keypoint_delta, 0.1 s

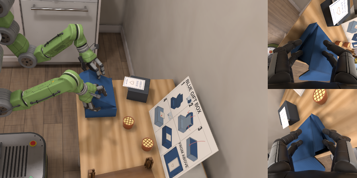R -6 1150 1016, 52 79 34, -33 54 -77, 57, tips 19 -37 146, 18 36 147, -18 38 147, -18 -38 146. L -35 1153 1200, 47 86 -21, 64 -50 -59, 58, tips 19 37 146, 18 -37 146, -18 -37 147, -18 38 147. Base. Camera 1264, 10 71 69, 99 -14 0

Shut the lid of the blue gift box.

R500500501502499502498503495t500500500i500500500m500496499r500503500 L500500500503499497497503502t500500500i500500500m500503500r500496500 B500500500
